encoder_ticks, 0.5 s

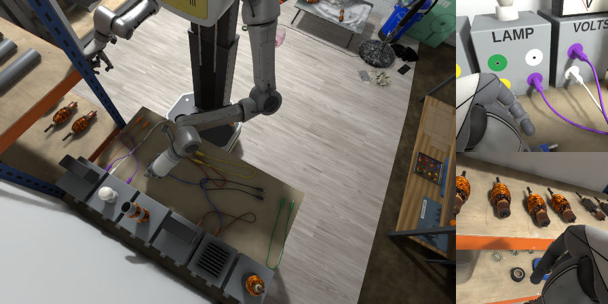R joints -34 11 -12 134 -12 -65 49, 327 -329 847, 12 17 -98, 82 -57 0, 13, tips 16 30 122, 18 72 124, 7 47 80, -11 44 71. L joints 10 28 -36 102 21 -46 55, 581 125 824, 2 -53 -85, -100 -2 -1, 6, tips 17 -35 122, 18 -67 124, 7 -47 80, -11 -43 71. Torso joints 840. Base. Camera 739 484 1720, -38 -13 -92, -49 87 8
1659,2177,1915,3574,1907,1314,2603,13,16,30,122,18,72,124,7,47,80,-11,44,71,2161,2363,1638,3213,2285,1527,2679,6,17,-35,122,18,-67,124,7,-47,80,-11,-43,71,840,0,0,2048

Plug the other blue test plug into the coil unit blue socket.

1659,2177,1915,3573,1907,1314,2603,14,17,29,122,18,72,124,7,47,79,-11,44,70,2157,2351,1635,3178,2279,1557,2668,6,17,-34,123,18,-67,124,7,-47,80,-11,-43,71,840,0,0,2048
